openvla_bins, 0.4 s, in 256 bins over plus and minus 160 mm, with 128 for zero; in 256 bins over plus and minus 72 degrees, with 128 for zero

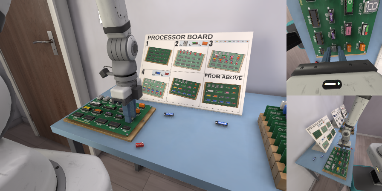R -43 71 522, 6 90 43, 44 -42 80, 22. Base. Camera 324, -6 -90 -44

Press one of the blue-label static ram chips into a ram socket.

115 104 134 128 129 128 68 128 128 128
